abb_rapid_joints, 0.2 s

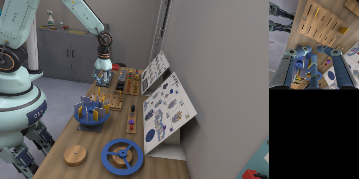R joints -21 12 116 -3 46 21, 382 147 169, 0 0 -100, 100 5 0, 17, tips 0 -17 147, 14 8 146, -14 8 146. Torso joints 295. Base. Camera 607 -606 569, -4 88 -47, 98 12 14
MoveAbsJ [-21.0,12.5,116.0,-3.4,45.7,20.6], vmax, fine, tool0;
g_MoveTo 17.4;
Set_thumb [0.0,-17.0,146.5];
Set_index [14.2,8.3,146.2];
Set_middle [-14.4,8.3,146.2];
Set_torso [295.1];
Set_base [0.0,0.0,0.0];

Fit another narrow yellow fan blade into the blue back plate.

MoveAbsJ [-28.1,14.8,117.0,-4.0,42.9,27.1], vmax, fine, tool0;
g_MoveTo 18.0;
Set_thumb [0.0,-17.3,146.5];
Set_index [14.4,8.3,146.2];
Set_middle [-14.4,8.3,146.3];
